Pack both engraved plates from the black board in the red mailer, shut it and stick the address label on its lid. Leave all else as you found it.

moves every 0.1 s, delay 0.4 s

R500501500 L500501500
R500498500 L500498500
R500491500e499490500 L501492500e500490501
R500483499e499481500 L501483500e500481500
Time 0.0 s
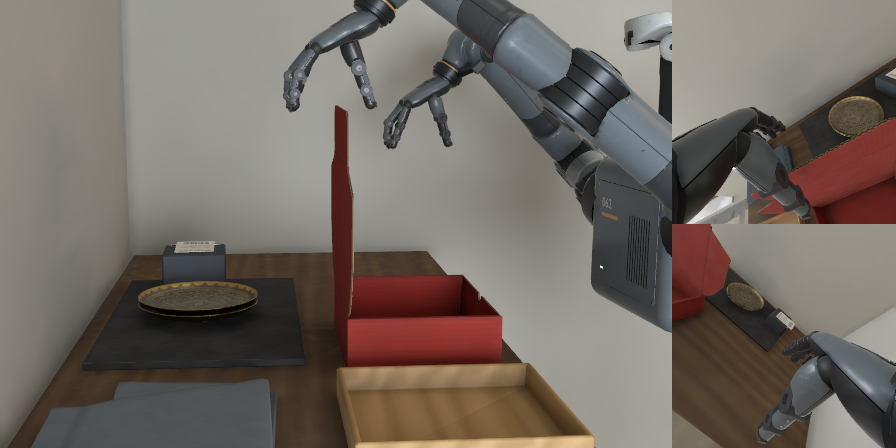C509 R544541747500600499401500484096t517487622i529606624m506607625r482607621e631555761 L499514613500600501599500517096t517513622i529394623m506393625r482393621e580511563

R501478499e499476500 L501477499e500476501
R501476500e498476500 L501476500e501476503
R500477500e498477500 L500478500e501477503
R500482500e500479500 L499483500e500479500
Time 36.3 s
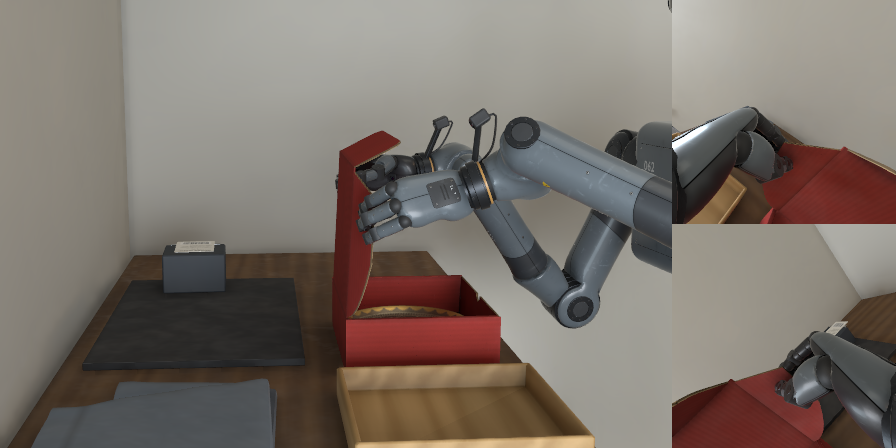C509 R508552666435518426425500566000t516540622i524553624m506555625r486559621e614614697 L514551575431544558564500576000t516460623i524447624m506443625r486439621e629558515

R509501485500499500500t499500500i500500499m500501501r500503501e496498507 L508499517500501500500t499501500i500501500m500499501r500497501
R508501487499496500500t500500499i500501499m500502500r500504501e498499506 L508500514499503500500t499501500i500500499m500497501r500496501
R508501489500495500500t500502499i500498499m500499500r500501500 L508500512500505500500t500499499i500502499m500499500r500498501
R507501491500494500500t500501499i500498499m500500499r500501500 L506500510500507500500t500500499i500502499m500499500r500498500
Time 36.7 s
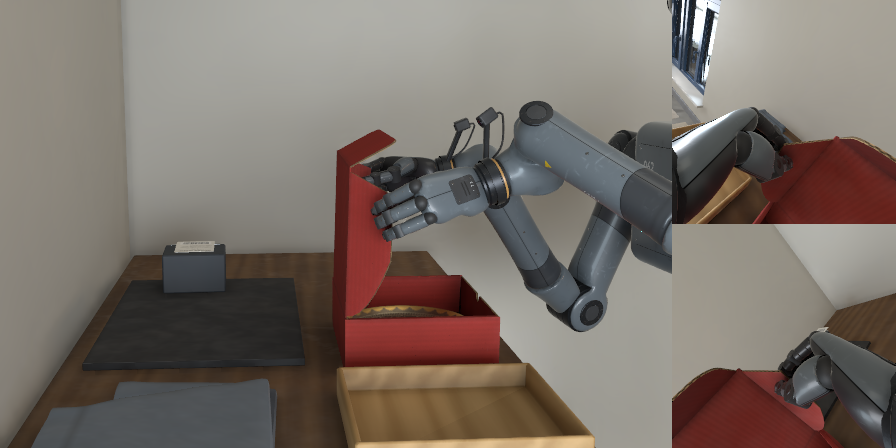C509 R512552661425518437436500576000t517540622i524554624m506554624r487555620e615614697 L518551580423544547552500585000t516459623i524446624m506444624r486442620e625559517

R507501491500492500500t500499499i500500499m500502499r500504500 L506500509500508500500t500502500i500502499m500497500r500497500
R506501491500491500500t500491499i501508499m500507498r499509500 L505500510500508500500t500508500i500496499m500492500r499492500
R505501492500490500500t500496500i500503499m500504499r500504500 L504500510500509500500t500505500i500500499m500497500r500497500e504503499
R505501493500490500500t500491501i501507500m500508499r499507501 L504500509500510500500t501510500i501495499m500494500r499494500
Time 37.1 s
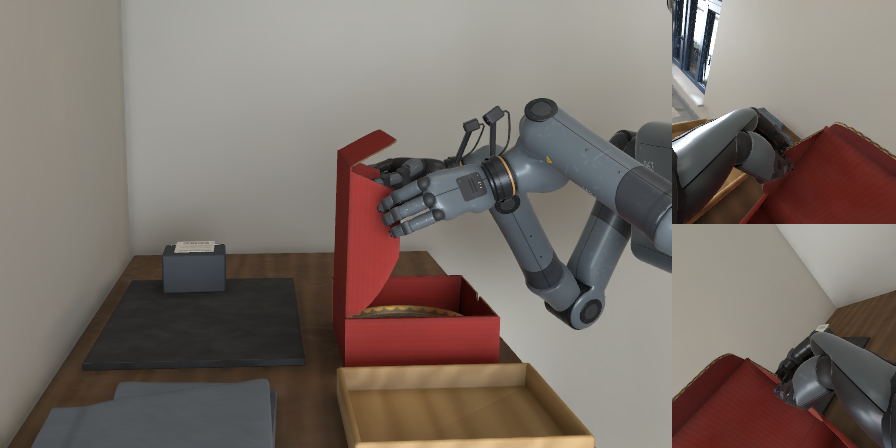C509 R516552656426517435434500575004t517537623i524558625m506557625r486559620e615614700 L521551586424544548554500584003t516461623i525442625m506442625r486439621e623560518

R505501493500490500500i500505499m500507499r499506501 L504501507500511500500t501504500i500498499m500497500r500497500
R505501494501489500500t500490501i501510499m500509500r499511500 L504501506500512500500t501507501i501494499m500492500r499492500
R504501495501488500500t500496500i500504499m500502501r500505500 L504502505500512500500t500502500i500499499m500496500r500496500
R504501496500488500500t500493500i501506500m500504501r499507500 L504502505500512500500t500507500i500495499m500492500r499492500
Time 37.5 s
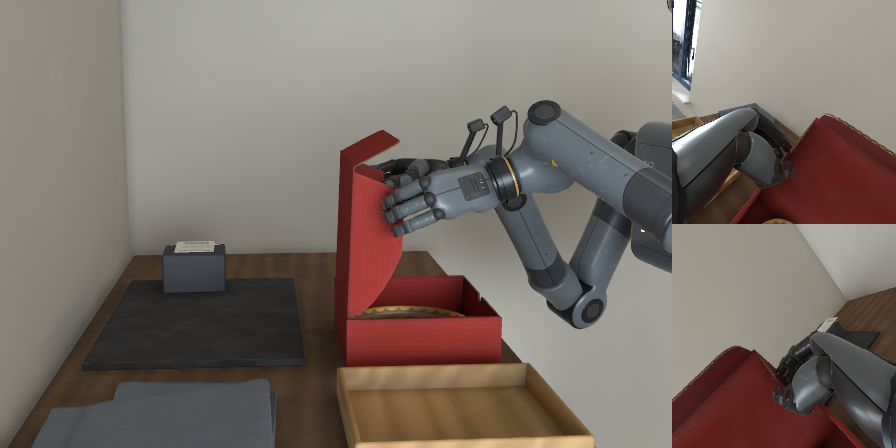C509 R518552653434517427426500567018t516531622i525565624m506565624r486565620e617614702 L523551589430544556562500578015t516468623i525436625m506437625r486433621e626560517

R504501497500489500500t500496500i500502500 L503502504500511500500t500503500i500500499m500497500r500497500
R503501497500491501500t500491500i501507500m500509500r499509500e498495515 L502501503500508500500t500508500i500496499m500493500r499493500
R501501497500494501500t500488500i501510499m500512500r499512500 L501501502500505500500t500511500i501492499m500489500r499489500
R501501498500497500500i501509500r499509500 L501501501500503500500t500514500i501488499m500487500r499487500
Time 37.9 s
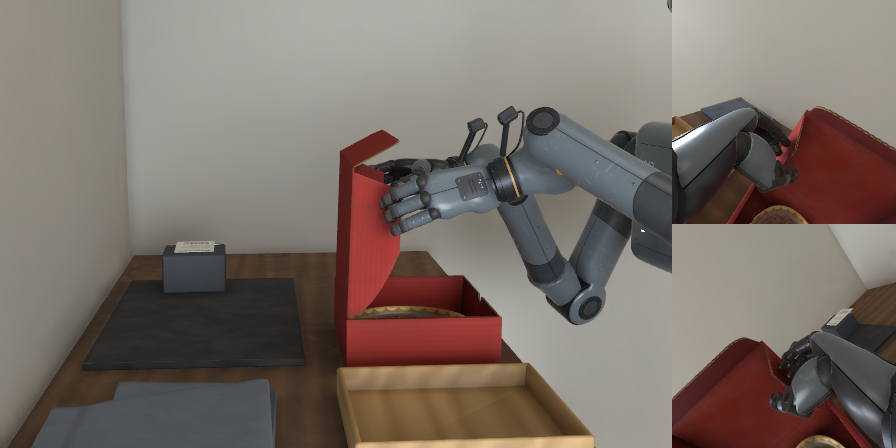C509 R521552650448518417415500553037t516522624i526577624m506573625r485574621e617613709 L525551592441544568576500565030t517475624i526426625m506430625r485426621e631559514

Rr500503500 Li501490500r499493500
Ri500499501r500499500 Lm500496500r500499500
R499502500i500495501 Lr500503500
Ri499494501 Li500501501
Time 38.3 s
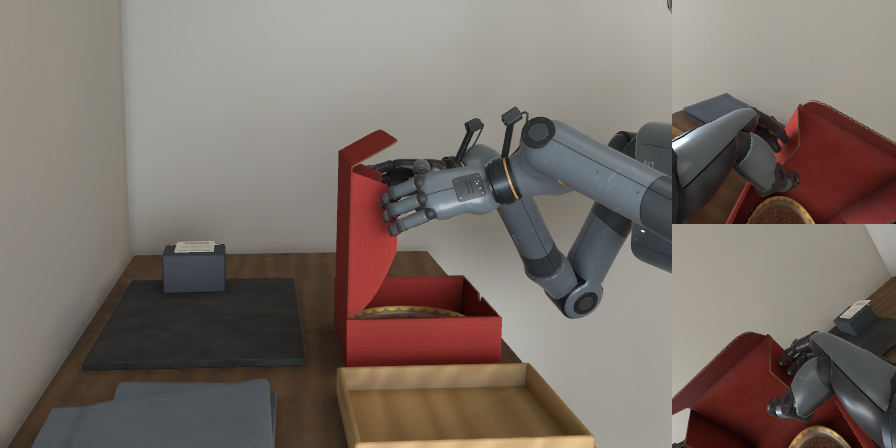C509 R522552649457517411410500544055t516513624i527587624m506581625r484584621e617612713 L526551593448544573582500558046t517483624i527418624m506422625r484418621e633558514

Ri499494500 Li500503501
Ri499494500 Li500504501
Ri499494500 Li499505501
Li499505501
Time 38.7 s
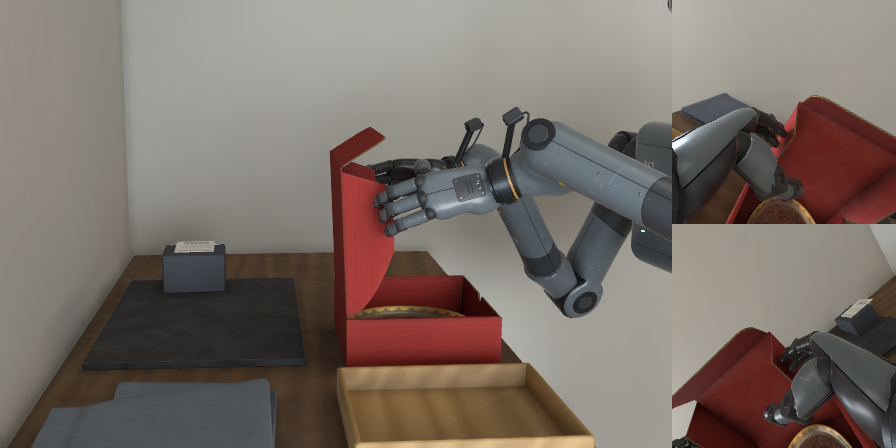C509 R522552649458517411410500543066t516507624i528591624m506587625r484587621e617612713 L526551593449544574582500557065t517493624i528408623m506414625r484412621e633558513

Ri499495500 Li499506501
hold
Li500505500
hold
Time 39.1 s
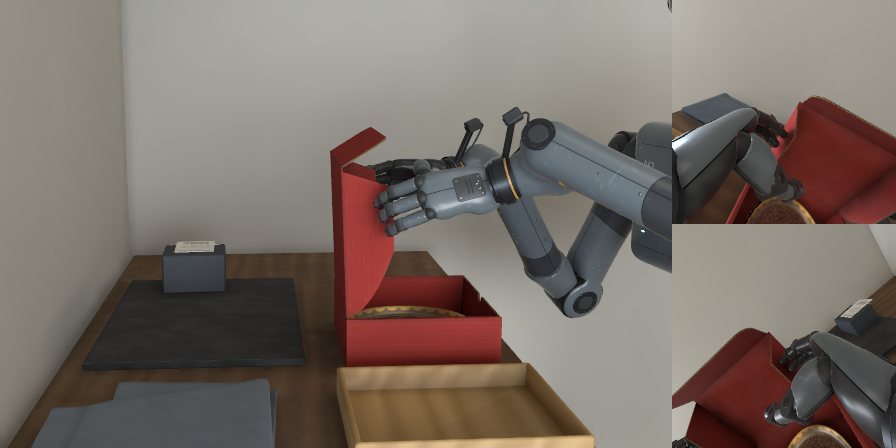C509 R522552650457517411410500543064t516507623i527588624m506587625r484587621e617612713 L526551593449544574582500557065t517493624i528410624m506414625r484414621e633558513

R500501500 Li500504500
R499501503500497500500 L500501500500501500500i500504500
R497501508500494500500r500499500 L501501499
R495502516501490500500t501502500m500498500 L502500497500502500500
